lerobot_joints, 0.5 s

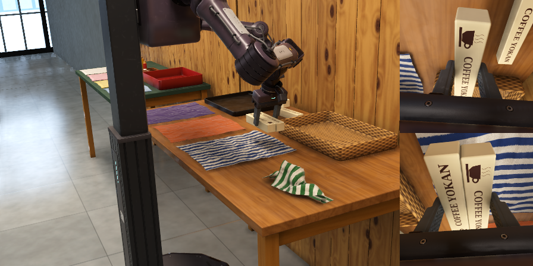R joints 18 44 -44 109 -73 -31 33, 350 -113 106, 0 34 -94, -100 0 0, 63. L joints 53 35 -66 68 -68 -10 24, 541 154 106, 3 -34 -94, 100 7 1, 32. Torso joints 879. Base. Camera -434 -1541 588, 33 89 -30, 93 -37 -6
{"right_j1.pos": 17.7, "right_j2.pos": 44.2, "right_j3.pos": -43.9, "right_j4.pos": 108.8, "right_j5.pos": -73.2, "right_j6.pos": -30.9, "right_j7.pos": 33.4, "right_grip.pos": 58, "left_j1.pos": 53.0, "left_j2.pos": 34.7, "left_j3.pos": -66.4, "left_j4.pos": 67.5, "left_j5.pos": -68.3, "left_j6.pos": -9.8, "left_j7.pos": 24.3, "left_grip.pos": 29, "t1.pos": 879.4, "forward.pos": 0.0, "left.pos": 0.0, "turn_left.pos": 0.0}

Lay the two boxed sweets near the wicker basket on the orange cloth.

{"right_j1.pos": 17.7, "right_j2.pos": 44.4, "right_j3.pos": -43.8, "right_j4.pos": 108.9, "right_j5.pos": -73.2, "right_j6.pos": -30.7, "right_j7.pos": 33.4, "right_grip.pos": 55, "left_j1.pos": 53.0, "left_j2.pos": 34.7, "left_j3.pos": -66.4, "left_j4.pos": 67.7, "left_j5.pos": -68.3, "left_j6.pos": -9.8, "left_j7.pos": 24.4, "left_grip.pos": 26, "t1.pos": 879.5, "forward.pos": 6.8, "left.pos": 18.8, "turn_left.pos": 1.2}
